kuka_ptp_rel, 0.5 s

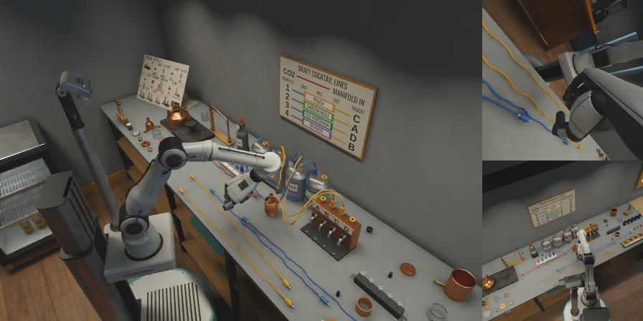R joints -3 31 86 -43 136 99, 501 67 934, -17 42 -89, -92 -38 -1, 18, tips 24 39 155, 24 94 156, 9 62 105, -14 57 94, -30 55 84. Torso joints 452. Base. Camera 358 -1015 2029, 13 78 -61, 98 -21 -6

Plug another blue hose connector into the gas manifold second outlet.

PTP_REL {A1 0.02, A2 -0.12, A3 -0.09, A4 -0.31, A5 0.42, A6 -0.30}
GRIP(17.4)
SET_torso({t1 -45.8})
